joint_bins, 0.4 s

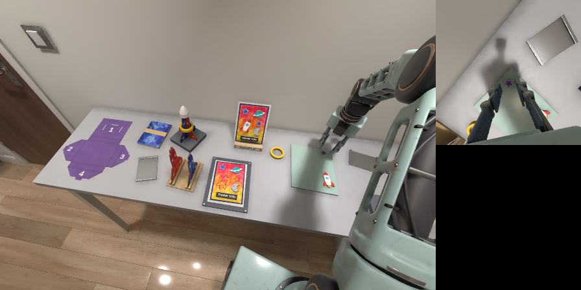R joints 1 50 0 83 -1 44 16, 623 -12 54, 6 -2 -100, -28 -96 0, 37. Torso joints 415. Base. Camera -13 169 694, 55 27 -79, 45 -89 0

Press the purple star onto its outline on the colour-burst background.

128 132 128 128 128 124 128 68 128 128 128 128
